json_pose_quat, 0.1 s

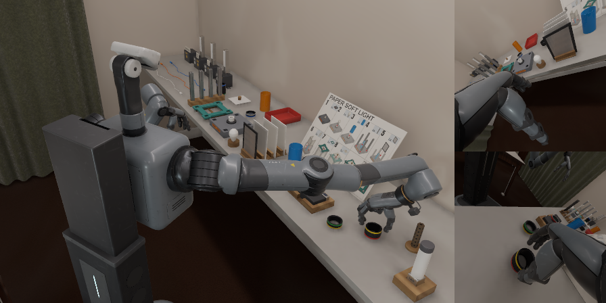R 484 -599 49, 2 2 -100, 1 100 2, 59, tips 17 9 123, 27 84 125, 6 85 125, -13 40 67. L 457 207 170, 0 0 -100, -100 0 0, 96, tips 17 13 122, 29 -106 123, 6 -107 125, -18 -107 121. Base. Camera -592 -726 902, 72 47 -51, 55 -84 0
{"right": {"position": [0.484, -0.599, 0.049], "rotation": [0.009, 0.005, 1.000, 0.008], "gripper": 0.059, "thumb": [0.017, 0.009, 0.123], "index": [0.027, 0.084, 0.125], "middle": [0.006, 0.085, 0.125], "ring": [-0.013, 0.040, 0.067]}, "left": {"position": [0.457, 0.207, 0.170], "rotation": [0.000, 0.707, -0.707, 0.000], "gripper": 0.096, "thumb": [0.017, 0.013, 0.122], "index": [0.029, -0.106, 0.123], "middle": [0.006, -0.107, 0.125], "ring": [-0.018, -0.107, 0.121]}, "base": [0.000, 0.000, 0.000]}

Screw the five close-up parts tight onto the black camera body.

{"right": {"position": [0.483, -0.600, 0.041], "rotation": [0.009, 0.006, 1.000, 0.005], "gripper": 0.058, "middle": [0.006, 0.084, 0.125]}, "base": [0.000, 0.000, -0.001]}
